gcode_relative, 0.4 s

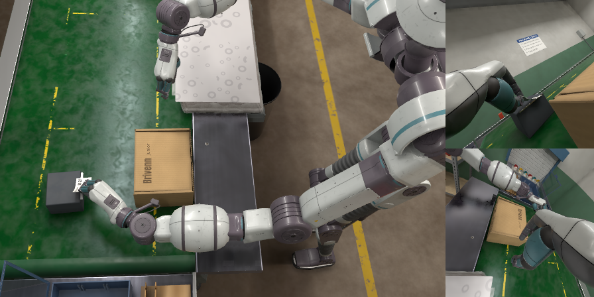R 720 -213 236, 0 -3 -100, 32 95 -3, 30, tips 21 23 153, 22 93 155, 8 55 93. L 985 115 110, 66 -43 -61, -50 35 -79, 0, tips 20 -53 150, 25 -66 153, 9 -55 80. Base. Camera 692 777 1480, -10 -51 -85, -100 5 8

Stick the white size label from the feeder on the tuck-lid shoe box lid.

T1 G91 G1 X0.0 Y0.0 Z0.0 A0.0 B0.0 C0.0 S30.2
T2 G91 G1 X-3.2 Y1.9 Z42.9
T2 M100 (thumb) 0.1 13.2 7.2
T2 M100 (index) -3.2 -14.1 8.0
T2 M100 (middle) 0.0 -1.2 -2.3
